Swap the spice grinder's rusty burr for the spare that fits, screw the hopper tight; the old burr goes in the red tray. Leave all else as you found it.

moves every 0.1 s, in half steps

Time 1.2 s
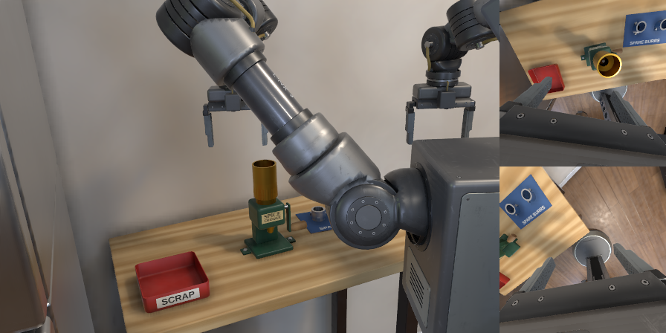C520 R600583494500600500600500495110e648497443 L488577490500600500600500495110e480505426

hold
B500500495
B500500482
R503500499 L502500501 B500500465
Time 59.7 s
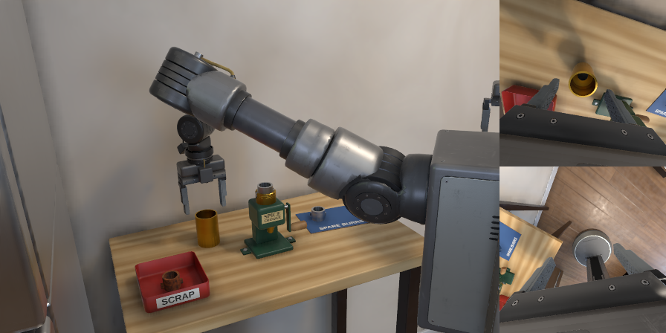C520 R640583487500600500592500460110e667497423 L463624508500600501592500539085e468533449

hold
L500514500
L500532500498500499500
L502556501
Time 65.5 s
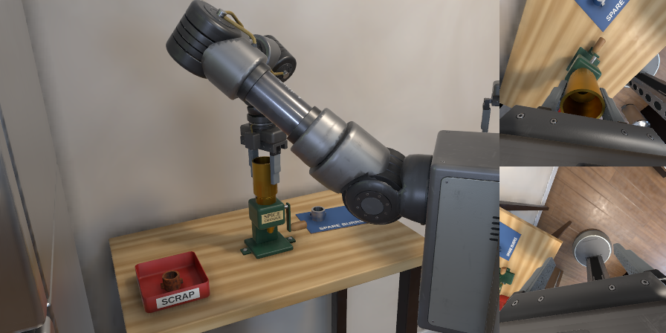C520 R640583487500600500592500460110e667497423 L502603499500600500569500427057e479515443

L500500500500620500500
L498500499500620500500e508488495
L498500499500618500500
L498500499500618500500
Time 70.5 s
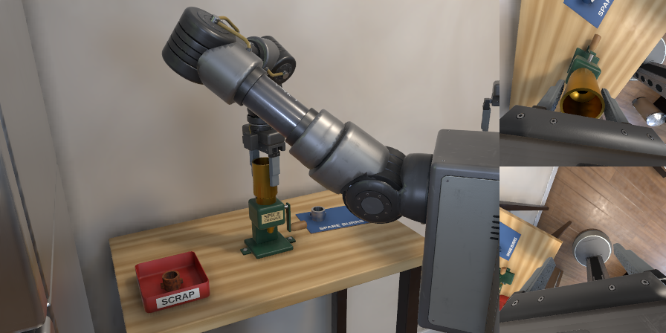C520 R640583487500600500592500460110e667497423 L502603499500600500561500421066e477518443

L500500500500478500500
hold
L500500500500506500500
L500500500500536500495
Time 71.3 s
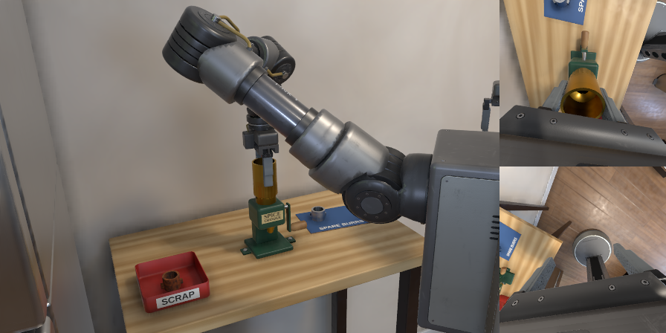C520 R640583487500600500592500460110e667497423 L502603499500600500512500401057e477517443

L500500500500624500500
L500500500500628500500
L500500500500626500500
L500500500500626500500
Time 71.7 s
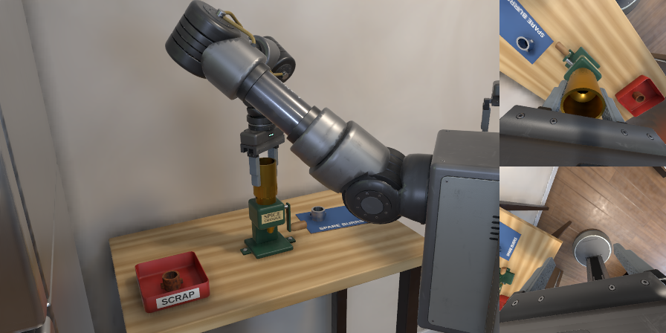C520 R640583487500600500592500460110e667497423 L502603499500600500439500421057e479515443

L500500500500624500500
L500500500500624500500
L500500500500626500500e511488497
L500500500500628500500
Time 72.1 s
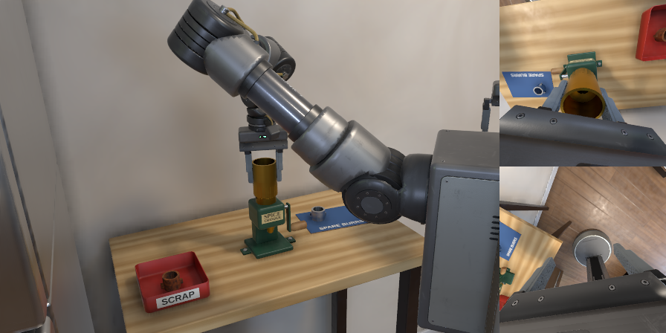C520 R640583487500600500592500460110e667497423 L502603499500600500400500508057e481513443

L500500500500626500500
L500500500500626500500
L500500500500626500500e490510501
L500500500500626500500
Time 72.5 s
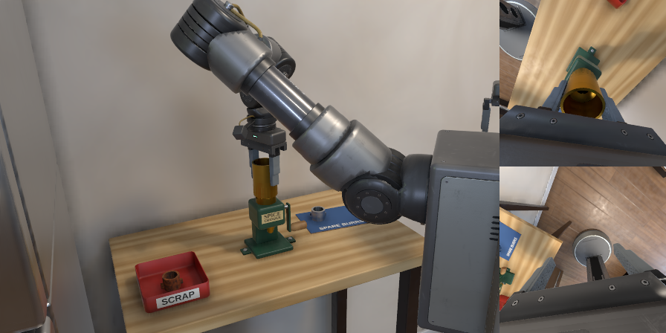C520 R640583487500600500592500460110e667497423 L502603499500600500443500582057e481513442

L500500500500626500500
L500500500500626500500
L500500500500624500500
L500500500500612500500
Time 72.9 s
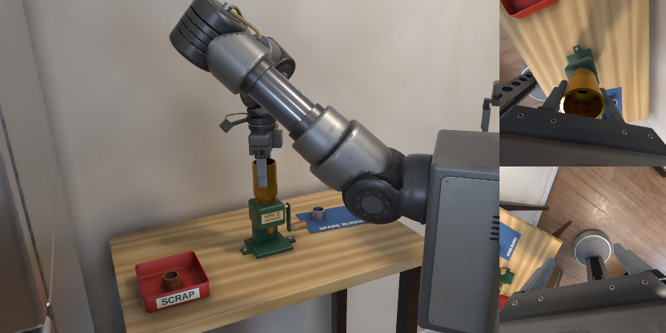C520 R640583487500600500592500460110e667497423 L502604499500600500528500596057e481512442

L500500500500592500510
L500500500500556500500
hold
L500500500500504500500
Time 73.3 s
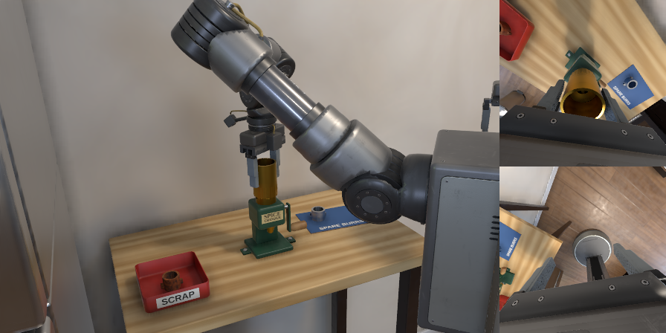C520 R640583487500600500592500460110e667497423 L502604499500600500566500575067e482512442

hold
hold
L500498500500464500500
L500498500500428500500
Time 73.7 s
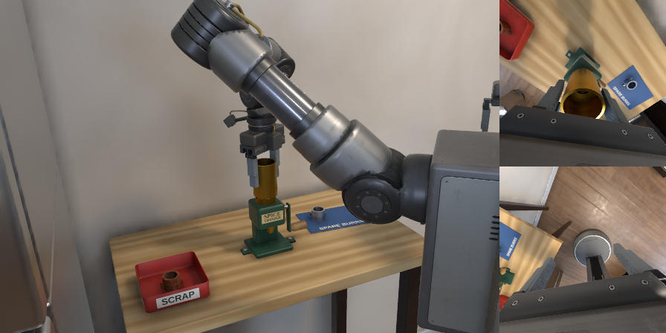C520 R640583487500600500592500460110e667497423 L502604499500600500560500580067e482512442

L500500500500398500500
L500500500500384500500
L501500498500376500500
L501500498500374500500
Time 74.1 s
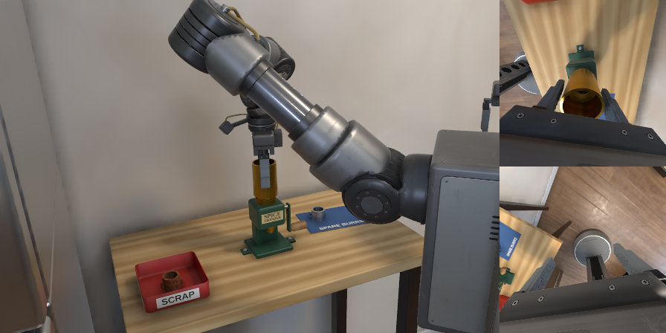C520 R640583487500600500592500460110e667497423 L502604499500600500486500599067e480514443

L500500500500374500500
L500500500500376500500
L500500500500376500500
L500500500500374500500
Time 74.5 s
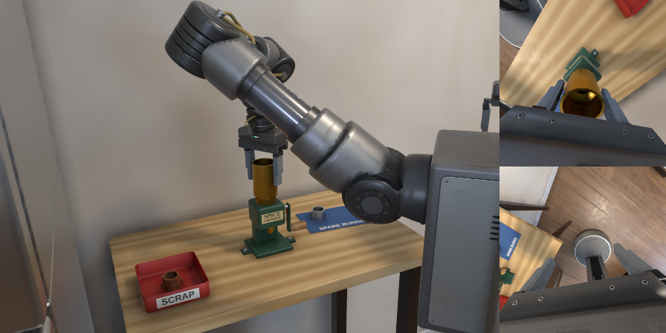C520 R640583487500600500592500460110e667497423 L502604499500600500415500552067e479516443

L500498500500374500500
L501498498500374500500
L501500498500374500500
L500500500500374500500
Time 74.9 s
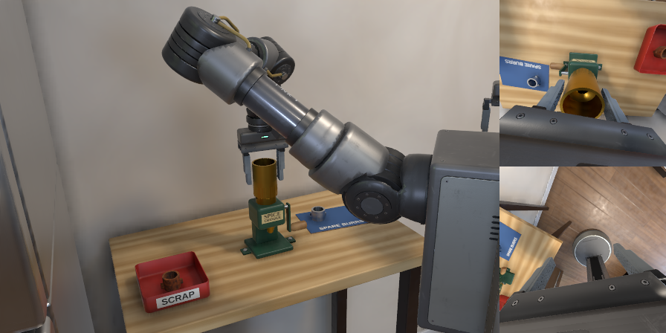C520 R640583487500600500592500460110e667497423 L502604499500600500406501467067e477518443

L500500500500374500500
L500500500500374500500e499502502
L500500500499372502500
L500500500499372502500
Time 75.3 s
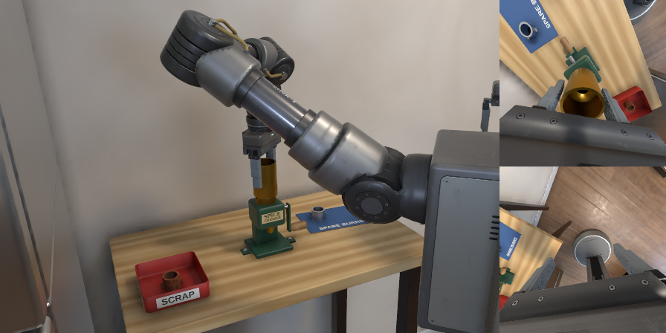C520 R640583487500600500592500460110e667497423 L502604499500600500466500406067e476519444

L501500498500374500500e506492499
L502500501501378498500e510484495
L501498498500390500500
L501498498500410500486
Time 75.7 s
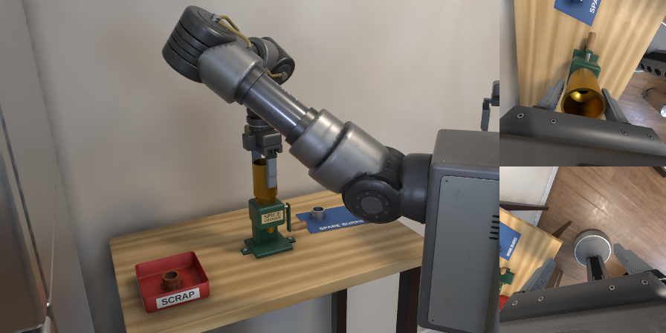C520 R640583487500600500592500460110e667497423 L502604499500600500549500413067e477517443

L500500500500446500500
L500500500500478500500
L500500500
hold
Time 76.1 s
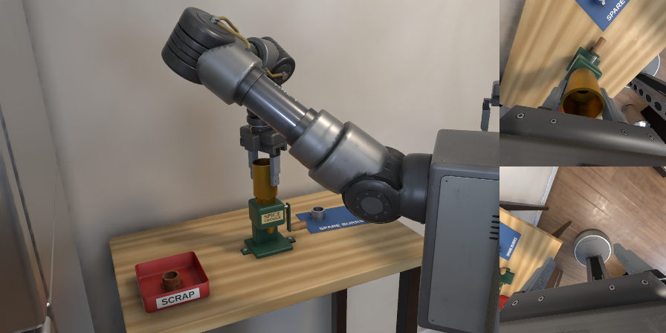C520 R640583487500600500592500460110e667497423 L502604499500600500569500427057e477518443

hold
L500500500500506500494
L500500500500534500500
L500500500500570500500
L500500500500598500500
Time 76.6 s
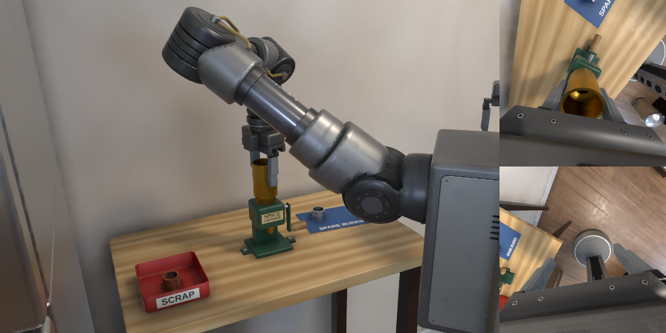C520 R640583487500600500592500460110e667497423 L502604499500600500550500413057e477517443

L500500500500616500500
L500500500500624500500
L500500500500626500500
L500500500500626500500
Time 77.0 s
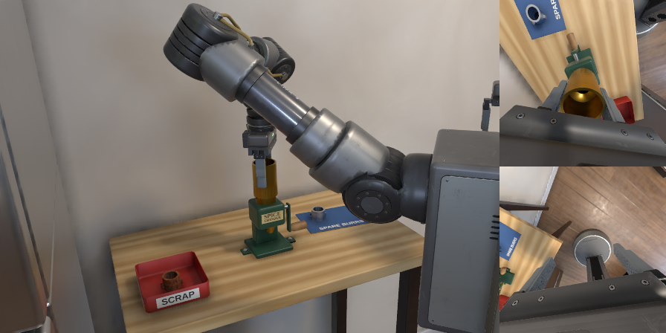C520 R640583487500600500592500460110e667497423 L502604499500600500469500405057e478516443

L500500500500626500500e511486497
L500500500500626500500
L500500500500626500500
L500500500500626500500
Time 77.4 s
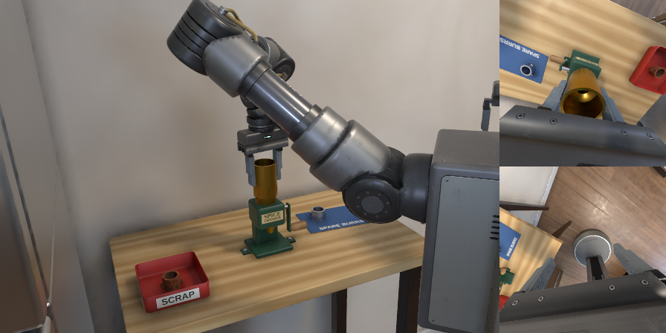C520 R640583487500600500592500460110e667497423 L502604499500600500407500464057e480514443

L500500500500626500500
L500500500500626500500
L500500500500626500500
L498500499500626500500
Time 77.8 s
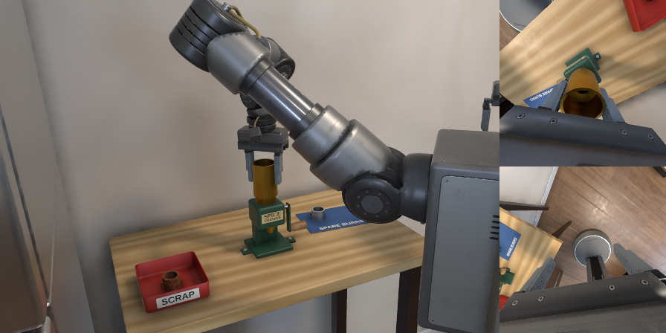C520 R640583487500600500592500460110e667497423 L502604499500600500414500551057e481513443

L498500499500626500500e493508500
L498500499500624500500
L498500499500624500500
L498500499500624500500
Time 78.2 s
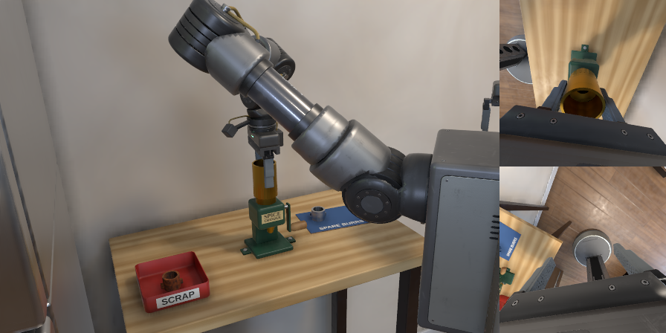C520 R640583487500600500592500460110e667497423 L502604499500600500484500599057e481513443

L500500500500624500500
L500500500500610500500
L500500500500592500510
L500500500500556500509
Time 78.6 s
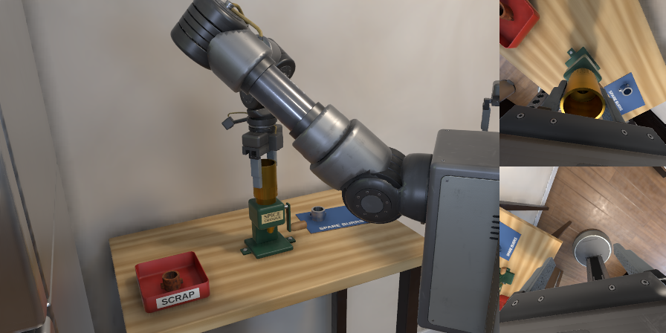C520 R640583487500600500592500460110e667497423 L502604499500600500558500581057e482512443

hold
hold
L500498500500500500500
L500498500
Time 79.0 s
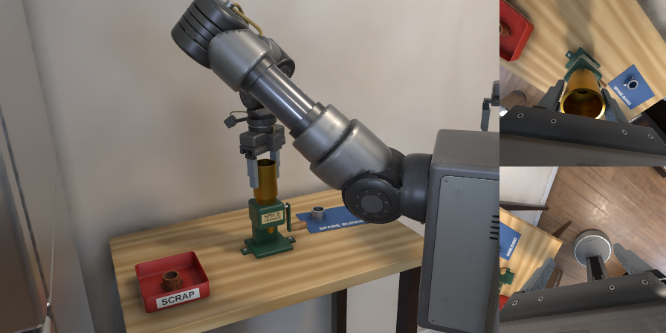C520 R640583487500600500592500460110e667497423 L502604499500600500566500575066e482511443

hold
hold
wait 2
L500500500500468500500
L500500500500432500500
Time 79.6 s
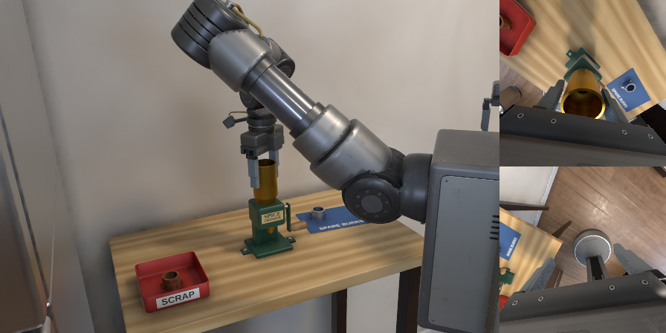C520 R640583487500600500592500460110e667497423 L502604499500600500554500584066e482512443

L500500500500404500500
L500500500500390500500
L501500498500382500500
L501500498500380500500
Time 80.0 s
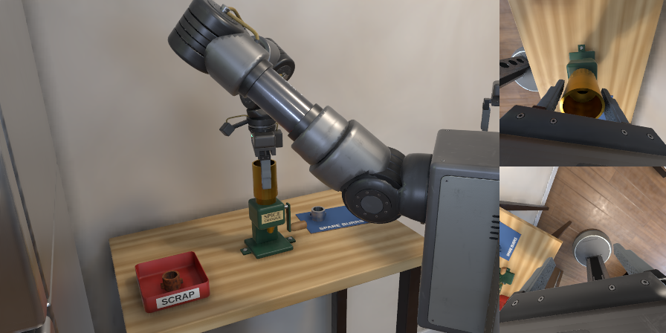C520 R640583487500600500592500460110e667497423 L502604499500600500480500598066e481513443

L500500500500380500500
L500498500500382500500
L500498500500382500500
L500500500500382500500
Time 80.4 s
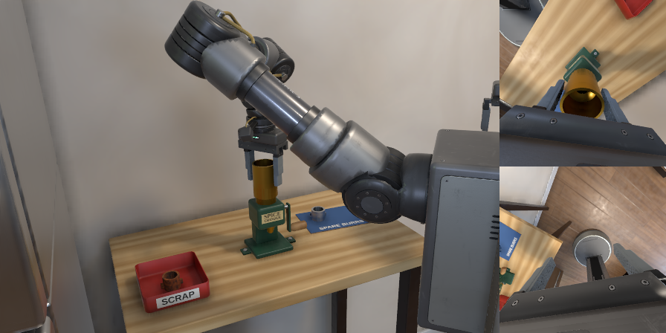C520 R640583487500600500592500460110e667497423 L502604499501600500414500551066e479515443

L500500500500380500500
L500500500499382502500
L500500500499382502500
L503500499500382500500
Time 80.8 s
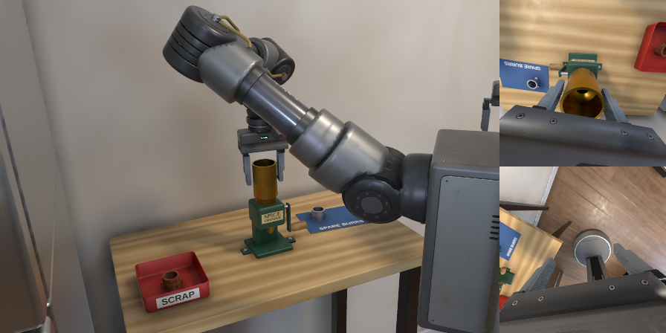C520 R640583487500600500592500460110e667497423 L502604499500600500405500470066e477517444

L501500498500380500500
L500500500500380500500e498504499
L500498500500382500500
L500498500500380500500
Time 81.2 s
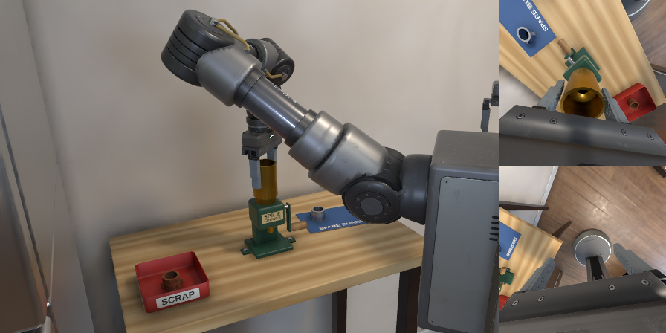C520 R640583487500600500592500460110e667497423 L502604499501600500459500409066e477519444

L500498500500382500500
L500500500499382502500
L501500498500396500500e510488499
L501500498500414500481e514480497
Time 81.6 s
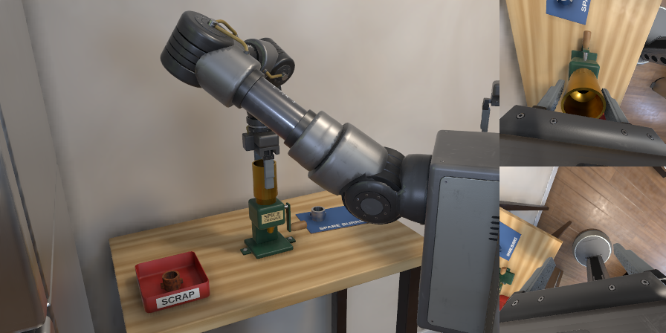C520 R640583487500600500592500460110e667497423 L502604499500600500527500404066e476519444

L501500498500448500500
L501500498500480500500
L500500500
L500500500500506500500
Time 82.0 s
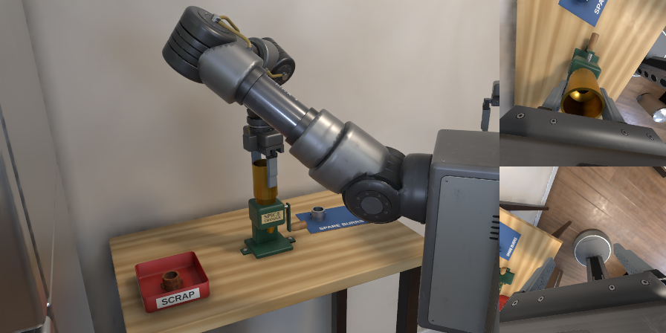C520 R640583487500600500592500460110e667497423 L502604499500600500548500413057e477517443

L500500500500540500500
L500500500500576500500
L500500500500604500500
L500500500500618500500
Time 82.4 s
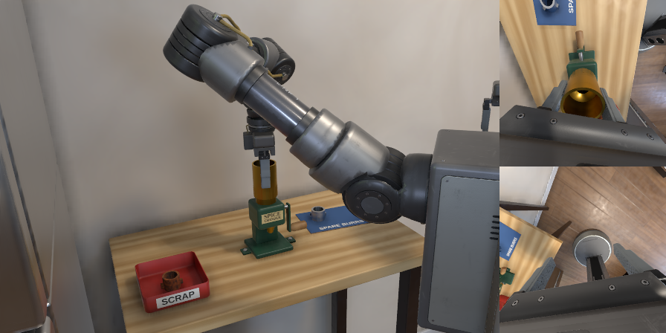C520 R640583487500600500592500460110e667497423 L502604499500600500495500400057e478517443

L500502500500624500500e511488497
L500502500500626500500
L500500500500624500500
L500500500500626500500
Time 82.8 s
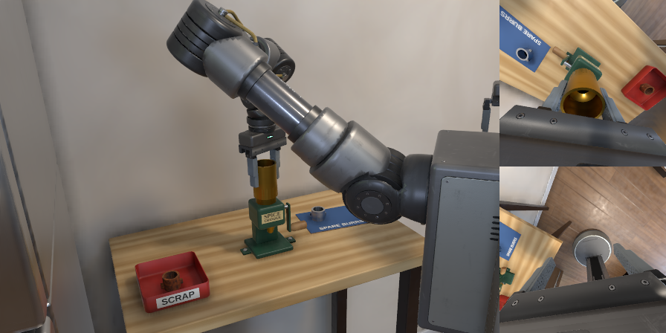C520 R640583487500600500592500460110e667497423 L502604499500600500419500441057e480515443

L500500500500626500500
L500500500500626500500
L500500500500624500500
L500500500500624500500
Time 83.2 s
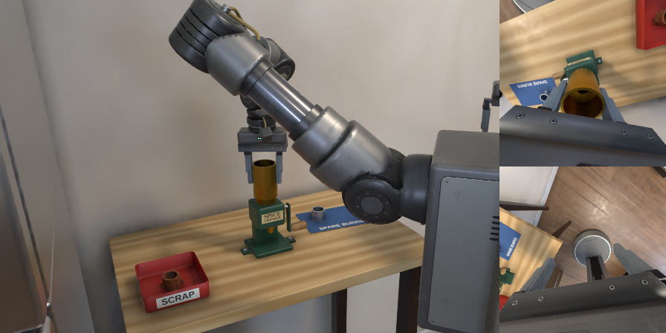C520 R640583487500600500592500460110e667497423 L502604499500600500403500525057e481513443

L500500500500624500500
L500500500500626500500
L500500500500624500500e492508502
L498500499500624500500
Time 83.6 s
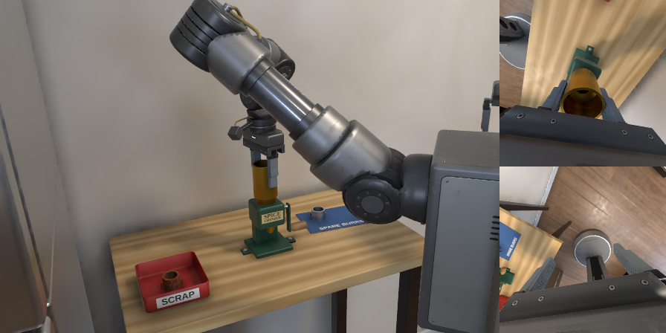C520 R640583487500600500592500460110e667497423 L502604499500600500457500590057e481513443

L498500499500626500500
L500500500500622500500
L500500500500610500500
L500500500500594500500
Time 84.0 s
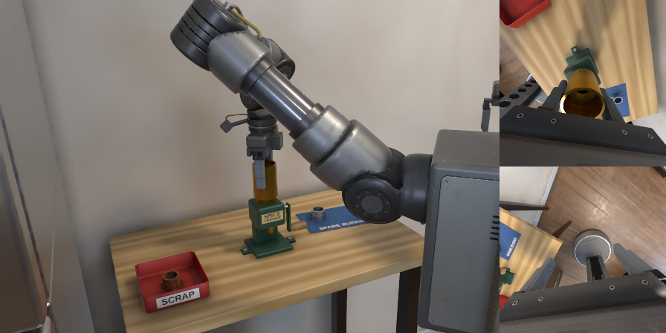C520 R640583487500600500592500460110e667497423 L502604499500600500537500593057e482512443

L500500500500574500500
L500500500500556500500
L500500500500536500500
hold
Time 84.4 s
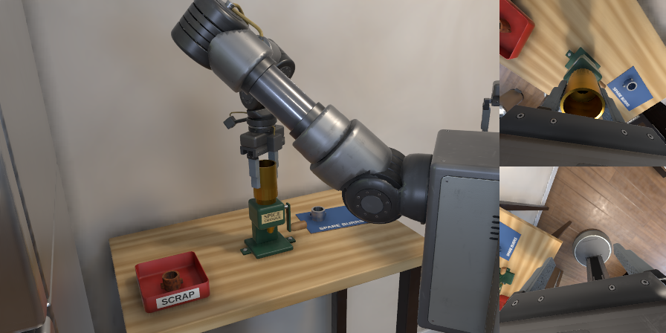C520 R640583487500600500592500460110e667497423 L502605499500600500564500577057e482512443

hold
hold
L501500498500504500522
hold
hold
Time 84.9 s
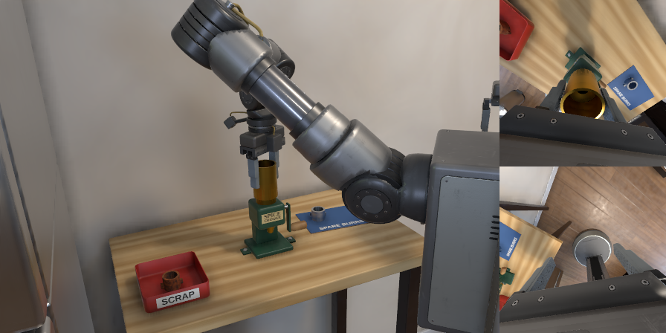C520 R640583487500600500592500460110e667497423 L502605499500600500565500576061e482512443

hold
L500500500
hold
L500492500
L500476500
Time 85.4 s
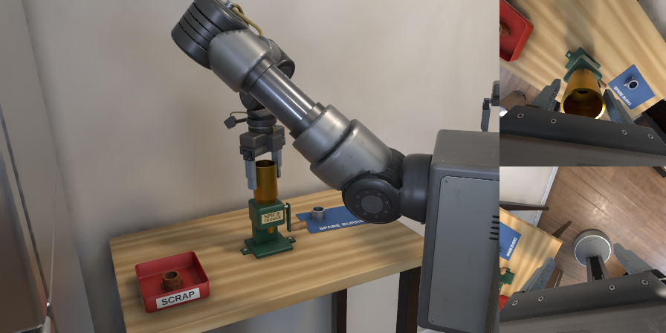C520 R640583487500600500592500460110e667497423 L502604499500600500566500575079e482511443

L500450500500498500530e508488484
L500424500500492500500e510484476
L492416498500478500500e517478473
L478430498500460500500
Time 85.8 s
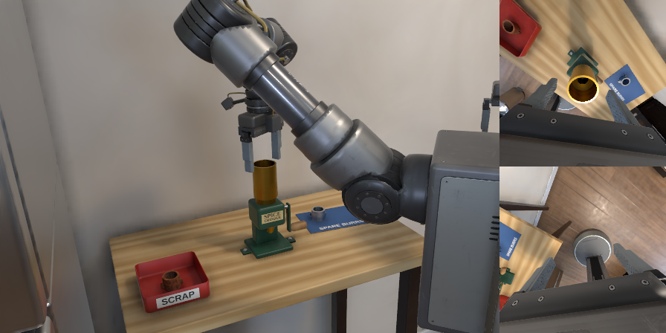C520 R640583487500600500592500460110e667497423 L501591499500600500561499579099e485508438

L460446496500446500500
L447458498500442500500
L438464497500442500500
L432468496500442500500e514486492
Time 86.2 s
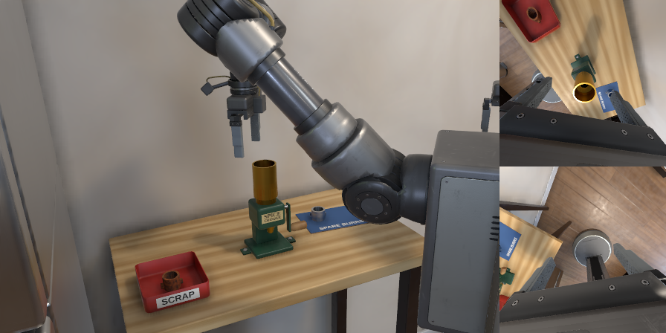C520 R640583487500600500592500460110e667497423 L491581498501600501526499597109e487505434

L429470496499442502500
L429472496499444502500
L438478497500452500500
L454484498500466500500
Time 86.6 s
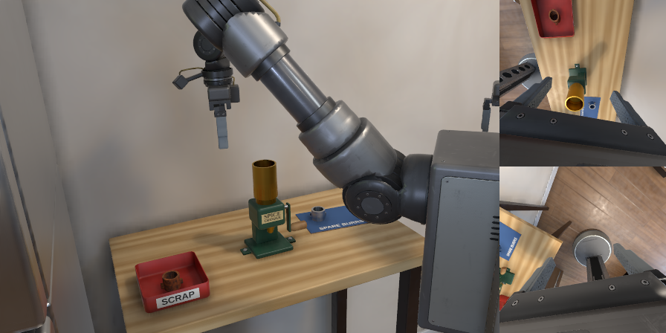C520 R640583487500600500592500460110e667497423 L478576498501600500487500599109e489503434

L473490498499480502500
L489496498
hold
L500500500500500500500
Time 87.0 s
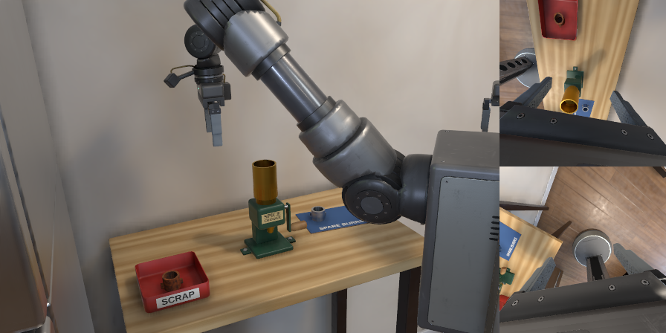C520 R640583487500600500592500460110e667497423 L474575497500600500478500598109e490503435

L500500500
hold
hold
hold
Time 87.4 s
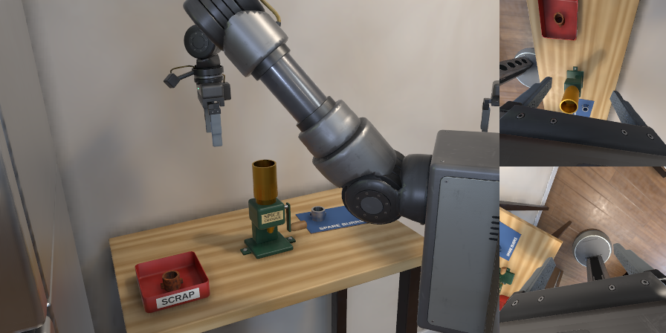C520 R640583487500600500592500460110e667497423 L474575497500600500478500598109e489503435

hold
hold
hold
hold
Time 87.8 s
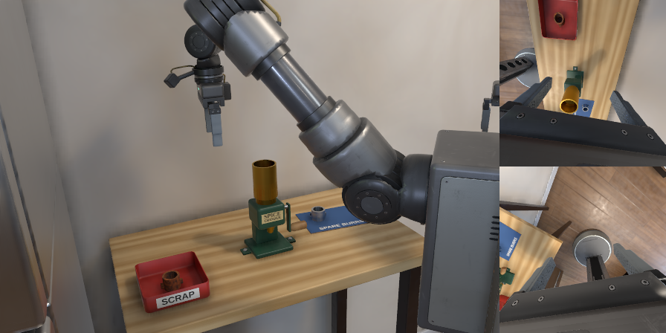C520 R640583487500600500592500460110e667497423 L474575497500600500478500598109e489503435

hold
hold
hold
hold
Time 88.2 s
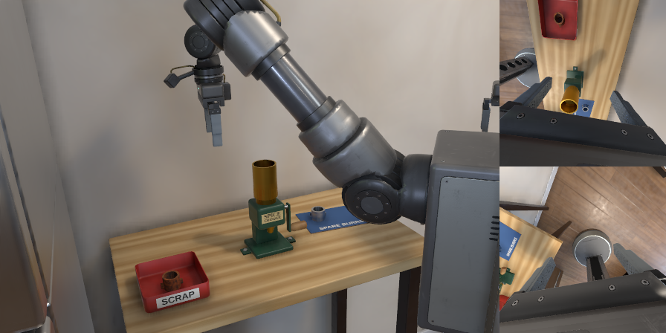C520 R640583487500600500592500460110e667497423 L474575497500600500478500598109e489503435

done
